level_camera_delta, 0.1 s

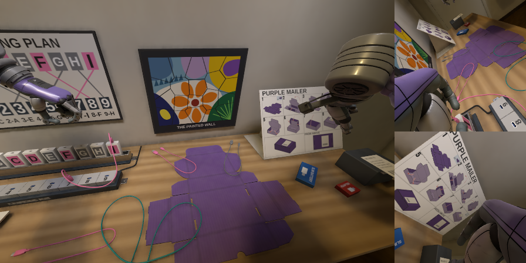R 386 188 326, 60 80 -8, 27 -11 96, 14, tips 15 27 124, 15 67 126, 6 44 74, -10 40 66. L -404 217 378, 0 100 0, -98 0 -18, 12, tips 18 -28 107, 18 -66 107, 6 -43 74, -10 -40 66. Base. Head 0 33. Camera 441, 0 54 84, 100 0 0

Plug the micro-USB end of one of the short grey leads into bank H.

R501500500500500500501t500500500i501500500m500500500r500500500 L501500500500500500501t500500499i500500500m500500500r500500500 B507475492
